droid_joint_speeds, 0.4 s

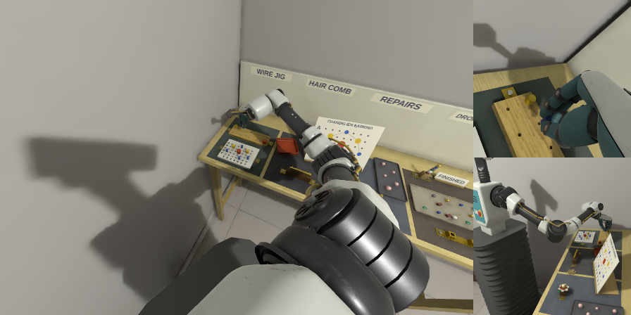R joints 18 56 84 -143 61 -155, 530 -502 908, 12 -7 -99, 88 -46 14, 1, tips 15 39 124, 24 55 126, 6 54 125, -10 40 60, -21 40 55. Torso joints 340. Base. Head -40 49. Camera 71 -56 1436, 47 -42 -77, -64 -76 2

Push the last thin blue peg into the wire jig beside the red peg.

[-0.43, 0.25, 0.71, 0.00, 0.10, 0.55, 1.00, 0.000, 0.000, 0.000, 0.000, 0.000, 0.000, 0.000, 0.000, 0.000, 0.000, 0.000, 0.000, -0.001, 0.000, -0.002, 0.000, 0.000, 0.000, 0.000, 0.00, 0.00]
